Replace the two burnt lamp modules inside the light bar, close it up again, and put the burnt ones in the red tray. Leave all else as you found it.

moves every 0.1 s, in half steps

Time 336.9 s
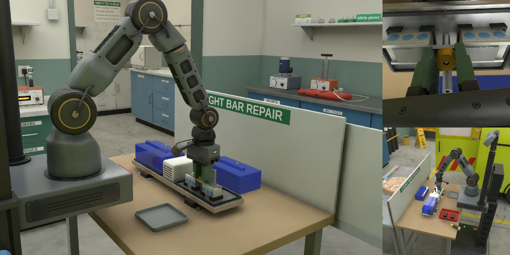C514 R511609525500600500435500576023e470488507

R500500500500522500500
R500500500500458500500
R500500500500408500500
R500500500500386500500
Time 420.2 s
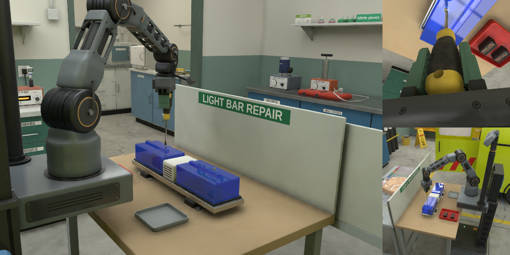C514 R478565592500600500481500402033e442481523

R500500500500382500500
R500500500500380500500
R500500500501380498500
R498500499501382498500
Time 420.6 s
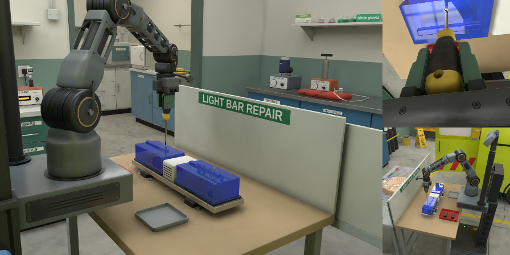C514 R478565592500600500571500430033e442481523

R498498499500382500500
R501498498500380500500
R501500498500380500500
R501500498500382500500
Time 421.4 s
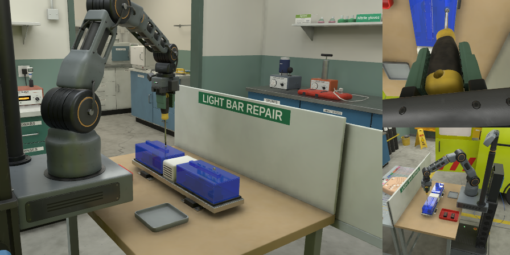C514 R478566592500600500556500583033e442481523

R501500498500390500500
R500504500500430500500
R500508500500482500500
R500508500500544500500
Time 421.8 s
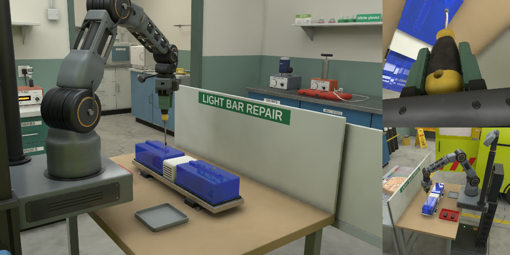C514 R478566592500600500524499597033e442481523

R500506500499592502500
R500506500499614502500
R498506499499620502500
R498506499499620502500
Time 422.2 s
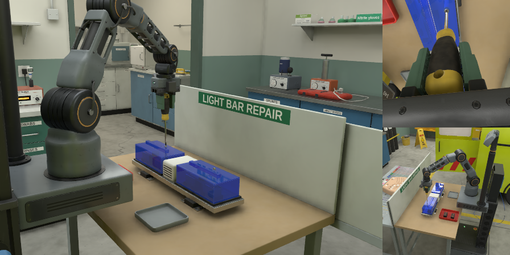C514 R478566592500600501587499550033e442481523

R500506500499620502500
R500506500499620502500
R500506500499622502500
R500506500499620502500
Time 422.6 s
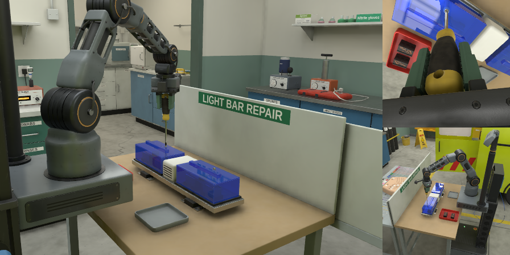C514 R478566592500600501594500465033e442481523

R500506500499620502500
R500506500499620502500
R500506500499620502500
R500506500499620502500
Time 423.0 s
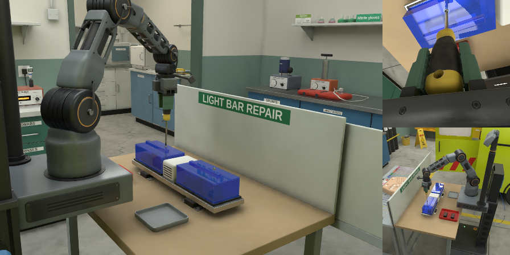C514 R478566592501600500534500406033e442481523

R500506500499622502500
R500506500499622502500
R500506500499620502500
R499506497501620503500
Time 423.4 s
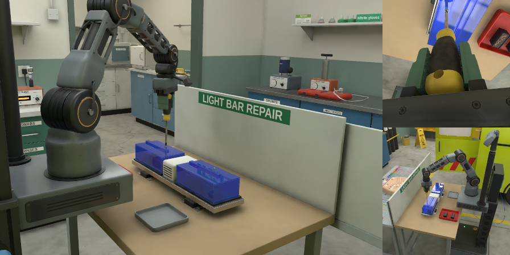C514 R478566592500600500460500408033e443481524

R499506497501620503500
R500506500499620502500
R500506500499620502500
R498506499499622502500
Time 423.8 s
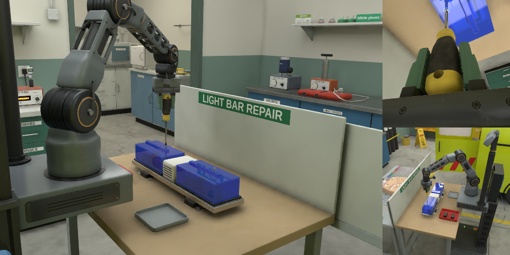C514 R478566592500600500402500482033e443481524

R499506497502614501500
R500506500499572502500
R500506500499528502500
hold
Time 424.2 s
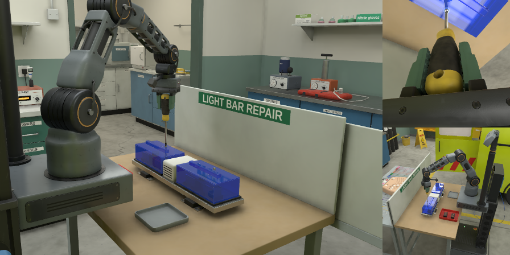C514 R478566592500600500403500525033e443481524

hold
R500500500500504500500
R500496500500500500500
R500494500500458500500
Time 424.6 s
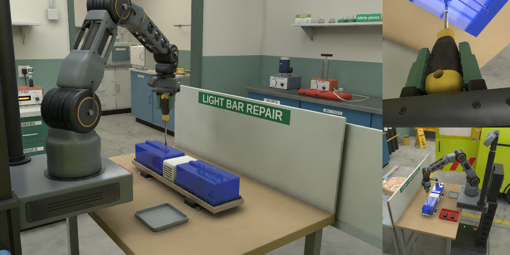C514 R478566592500600500402500522033e443481523

R500494500500410500500
R499498502500386500500
R499500502500382500500
R500500500500382500500
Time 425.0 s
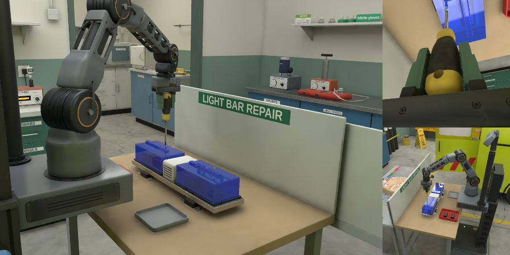C514 R478566592500600500418500443033e443481523

R500500500500382500500
R500500500500380500500
R498500499501380498500
R498500499501382498500
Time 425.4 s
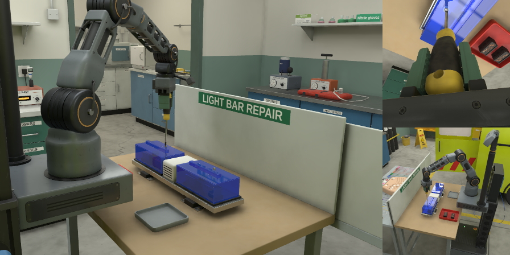C514 R478566592500600500491500400033e442481523

R498498499500382500500
R500498500500380500500
R500500500500380500500
R501500498500382500500
